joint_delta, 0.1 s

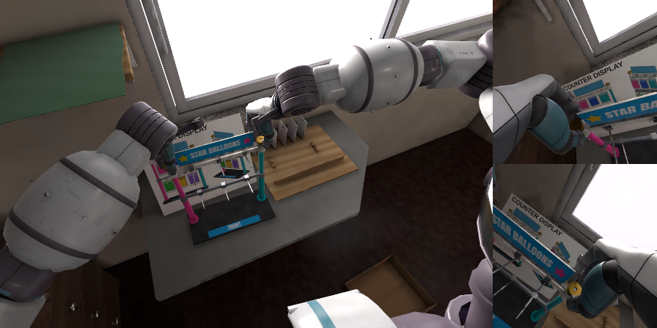R joints 129 20 -91 112 65 -80 79, 652 152 338, 0 0 -100, 96 28 0, 20, tips 19 34 153, 34 74 154, 9 75 154. L joints 105 82 -63 126 63 -88 66, 617 433 340, 0 0 -100, -91 -42 0, 18, tips 22 -34 153, 35 -74 155, 9 -71 154. Torso joints 429. Base. Camera 132 279 865, 63 -9 -77, -21 -98 -5

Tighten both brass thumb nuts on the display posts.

R504486498496497461559484t506524493i498489497m499488495 L495513504497521543439484t501474492i497515495m499511495 B500500500
